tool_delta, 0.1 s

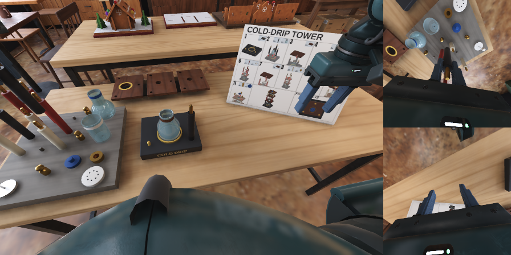R 297 251 283, 1 100 -1, -100 1 1, 58. L -397 177 299, -1 100 0, -62 -1 -79, 21. Base. Head -11 49. Camera 1173, 0 76 65, 100 0 0

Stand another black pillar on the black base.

R500500500 L530454509500500500496 B500500500
